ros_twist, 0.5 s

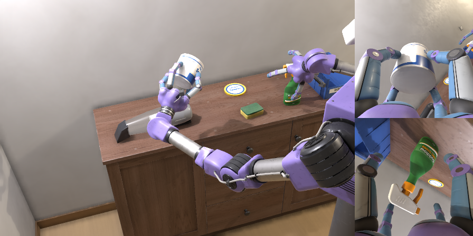R 575 -532 968, 60 -42 -68, 65 75 12, 195, tips 0 -111 179, 110 0 179, 0 109 179, -110 0 179. L 796 -32 1138, 29 -89 35, -96 -26 13, 98, tips 0 60 179, 59 1 178, 0 -58 178, -58 1 178. Camera -232 1004 2031, 58 -55 -61, -73 -68 -8

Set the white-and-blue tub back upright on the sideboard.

right_twist: {linear: {x: -0.049, y: 0.040, z: 0.066}, angular: {x: 0.03, y: 0.00, z: 0.02}}
right_gripper: {position: 0.174}
right_thumb: {thumb_x: 0.000, thumb_y: 0.028, thumb_z: 0.001}
right_index: {index_x: -0.027, index_y: 0.000, index_z: 0.000}
right_middle: {middle_x: 0.000, middle_y: -0.027, middle_z: 0.000}
right_ring: {ring_x: 0.027, ring_y: 0.000, ring_z: 0.000}
left_twist: {linear: {x: 0.000, y: 0.000, z: 0.000}, angular: {x: 0.00, y: 0.00, z: 0.00}}
left_gripper: {position: 0.083}
left_thumb: {thumb_x: 0.000, thumb_y: 0.000, thumb_z: 0.000}
left_index: {index_x: 0.000, index_y: 0.000, index_z: 0.000}
left_middle: {middle_x: 0.000, middle_y: 0.000, middle_z: 0.000}
left_ring: {ring_x: 0.000, ring_y: 0.000, ring_z: 0.000}
